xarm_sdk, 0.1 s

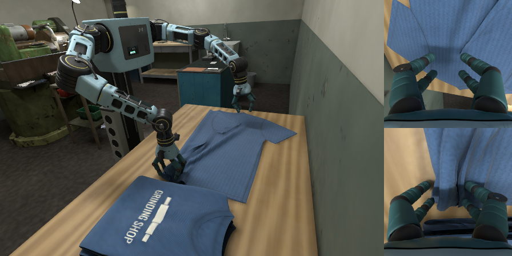R 473 -338 18, 1 0 -100, 100 7 1, 58, tips 18 -38 131, 19 36 131, -19 34 130, -19 -36 131. L 634 145 110, 20 1 -98, -98 -6 -20, 42, tips 19 29 131, 19 -29 131, -19 -29 131, -19 29 131. Base. Camera 859 -832 536, -43 77 -47, 89 46 -6
right.set_servo_cartesian([473.5, -338.1, 17.5, 179.7, 0.0, 93.8])
right.set_gripper_position(444)
right.move_thumb(18.4, -38.1, 130.9)
right.move_index(18.6, 36.5, 130.7)
right.move_middle(-18.6, 34.1, 130.4)
right.move_ring(-18.6, -35.5, 130.7)
left.set_servo_cartesian([633.8, 144.5, 110.5, -168.5, -0.2, -86.4])
left.set_gripper_position(321)
left.move_thumb(18.7, 29.1, 130.8)
left.move_index(18.6, -29.3, 131.0)
left.move_middle(-18.6, -29.1, 131.3)
left.move_ring(-18.6, 29.1, 131.0)
base.move(0.0, 0.0, 0.0)

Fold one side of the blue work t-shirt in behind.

right.set_servo_cartesian([473.8, -337.9, 16.0, 179.9, -0.1, 93.9])
right.set_gripper_position(520)
right.move_thumb(18.4, -37.0, 131.4)
right.move_index(18.6, 45.6, 129.6)
right.move_middle(-18.6, 48.8, 128.6)
right.move_ring(-18.6, -36.5, 130.6)
left.set_servo_cartesian([634.2, 144.5, 110.2, -168.6, -0.2, -86.4])
left.set_gripper_position(319)
left.move_thumb(18.7, 28.9, 130.8)
left.move_index(18.6, -29.6, 130.8)
left.move_middle(-18.6, -29.6, 131.1)
left.move_ring(-18.6, 30.0, 131.2)
